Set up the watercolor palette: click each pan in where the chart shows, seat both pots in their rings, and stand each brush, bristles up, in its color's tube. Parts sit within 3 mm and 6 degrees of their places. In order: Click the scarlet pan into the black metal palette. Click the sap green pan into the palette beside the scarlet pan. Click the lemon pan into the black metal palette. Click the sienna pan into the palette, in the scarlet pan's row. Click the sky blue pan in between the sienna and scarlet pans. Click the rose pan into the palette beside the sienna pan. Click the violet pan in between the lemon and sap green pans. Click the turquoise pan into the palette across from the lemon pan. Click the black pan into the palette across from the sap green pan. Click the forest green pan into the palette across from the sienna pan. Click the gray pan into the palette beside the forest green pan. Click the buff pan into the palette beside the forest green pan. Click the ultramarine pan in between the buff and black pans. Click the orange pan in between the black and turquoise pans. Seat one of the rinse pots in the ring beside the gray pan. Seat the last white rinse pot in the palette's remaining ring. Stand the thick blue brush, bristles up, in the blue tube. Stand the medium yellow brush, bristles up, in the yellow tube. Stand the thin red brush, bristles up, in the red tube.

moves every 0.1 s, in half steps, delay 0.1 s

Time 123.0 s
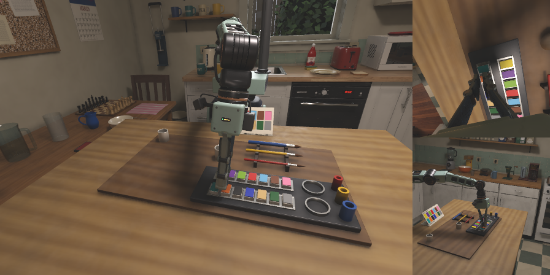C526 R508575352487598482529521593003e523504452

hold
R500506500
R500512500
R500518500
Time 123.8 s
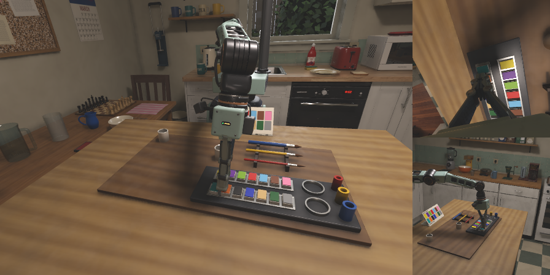C526 R508578352487597481529522593000e522504452

R500548500
R500524500
R500498500504500501515
R500488500
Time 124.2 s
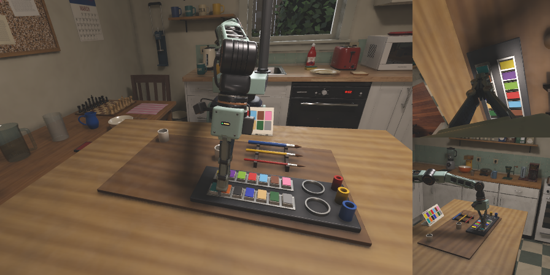C526 R508578352488597481529522593000e522504452

R502480500500500500538
R513478505
R520482511
R514490509
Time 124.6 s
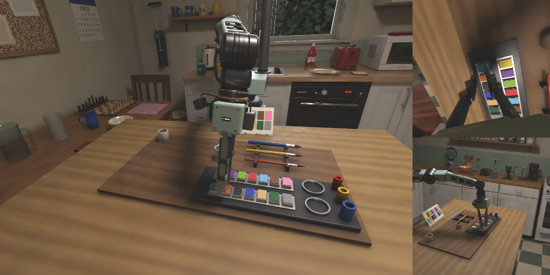C526 R509575352488598482529521593033e522501453

hold
R500500500
R500500500
R499496504
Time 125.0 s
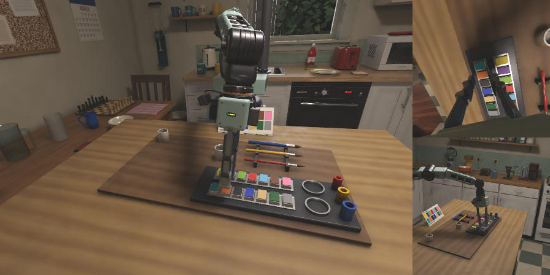C526 R511573354488598482529521593038e521496454

R487484520501508496500
R473470539502516492503
R455472564501524488500
R444486586500530484500
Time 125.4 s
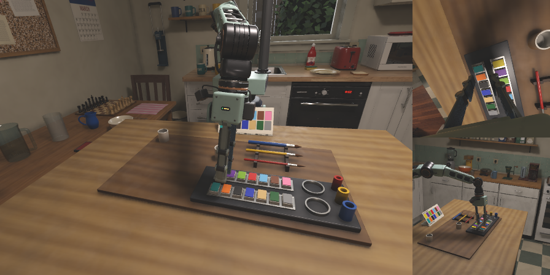C526 R508570358489598483535520592039e518489457

R438496597498534481500e423412571
R438500597498536481500
R440502595498534481500
R440502595496534481504
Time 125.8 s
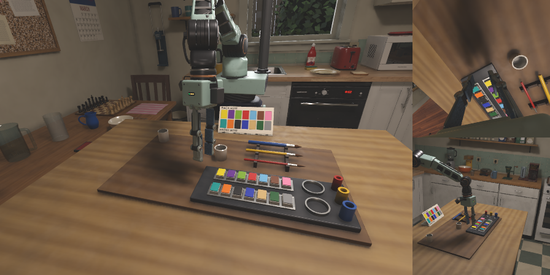C526 R495568377497598482558516580041e503469471

R438500595496534483500
R439500593496534483505
R438500595493534484500
R439500593491532484500
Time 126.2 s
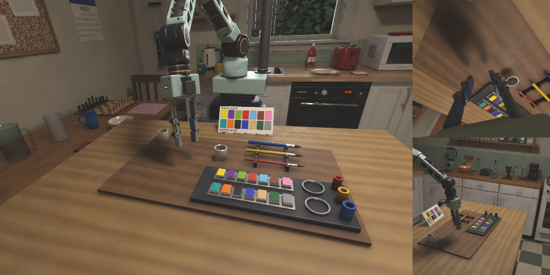C526 R482569397505597478579510561046e492458488

R439500593491532486500
R436500595489532485503
R439502591488530487500
R442506588488530487500
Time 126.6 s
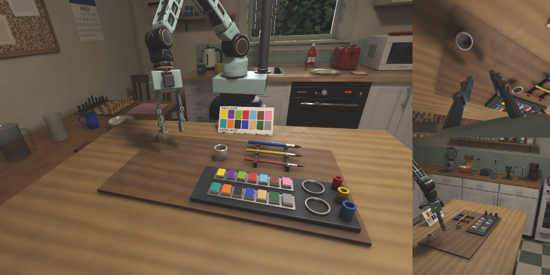C526 R468569418509594468592505539049e485451507

R452512569490526492500
R464518552493518494500
R481514529
R496506507500502498500
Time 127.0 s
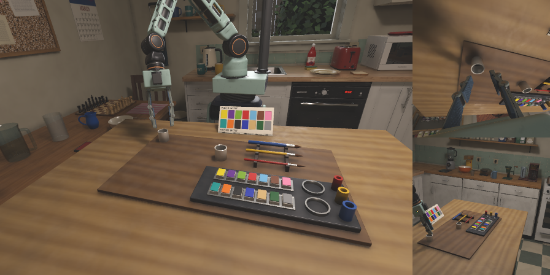C526 R457571434508591459598501521049e479449522

hold
R500500498
R498502500
R498514500
